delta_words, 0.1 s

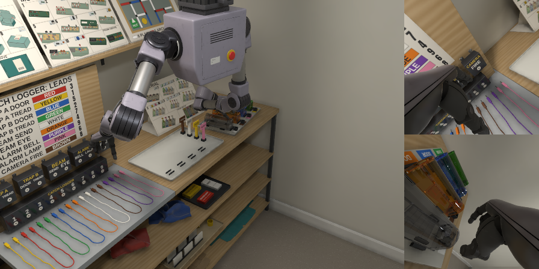R 144 946 1948, 52 82 -23, 63 -19 75, 33, tips 15 13 124, 23 80 126, 5 44 74, -11 40 66, -27 38 60. L -435 856 1399, 0 100 0, 68 0 -73, 96, tips 15 12 123, 26 -105 124, 5 -106 125, -16 -106 122, -40 -102 103. Base. Camera 1060, -1 49 87, 100 2 0

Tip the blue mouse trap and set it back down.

R right 0 open 1t500500500i500500500m500500500r500500499l500500500 L right 0 B499492500
